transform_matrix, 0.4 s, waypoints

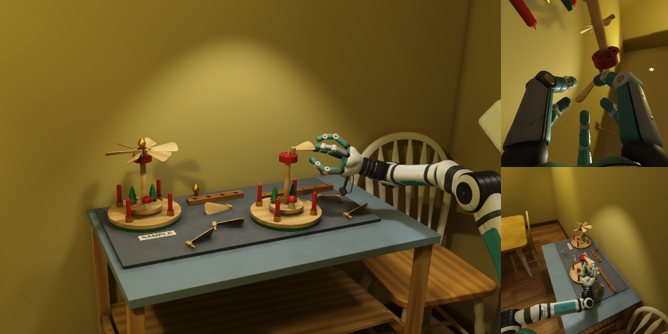R 778 320 217, 29 92 26, -29 -17 94, 57, tips 0 -33 147, 35 -11 147, 21 29 146, -23 32 146, -31 -10 147. Base. Camera -911 898 772, 92 -20 -33, -20 -98 2
matrix: -0.912 -0.291 0.289 0.778 0.347 -0.173 0.922 0.320 -0.218 0.941 0.258 0.217; gripper: 0.057; thumb: 0.000 -0.033 0.147; index: 0.035 -0.011 0.147; middle: 0.021 0.029 0.146; ring: -0.023 0.032 0.146; little: -0.031 -0.010 0.147
base: 0.000 0.000 0.000

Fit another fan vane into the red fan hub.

matrix: -0.731 -0.180 0.658 0.774 0.682 -0.199 0.704 0.286 0.004 0.963 0.268 0.190; gripper: 0.055; thumb: 0.000 -0.034 0.147; index: 0.034 -0.011 0.147; middle: 0.021 0.028 0.146; ring: -0.022 0.031 0.146; little: -0.032 -0.011 0.147
base: 0.000 -0.001 0.000
